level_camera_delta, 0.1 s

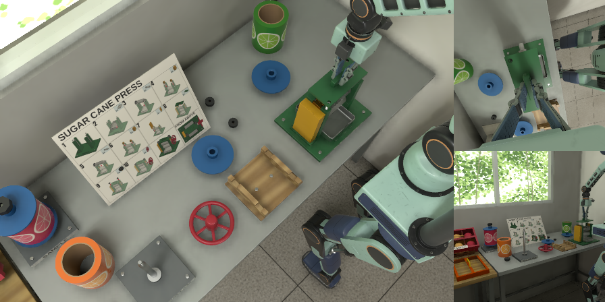R 304 961 653, 1 100 0, 68 -1 -73, 14. Base. Camera 1982, 0 91 41, 100 1 0

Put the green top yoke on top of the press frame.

R500503500500500500493 B500500500
